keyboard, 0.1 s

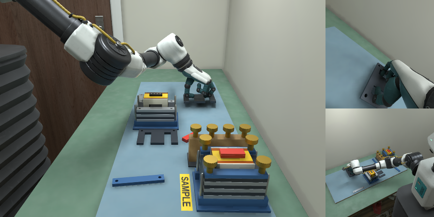R 130 369 897, 0 100 0, 100 0 -3, 20, tips 16 22 107, 17 70 108, 6 44 64, -10 43 57, -22 42 51. Base. Camera 398, -1 41 91, 100 1 0

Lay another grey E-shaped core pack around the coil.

> a23 r1 w1 x15
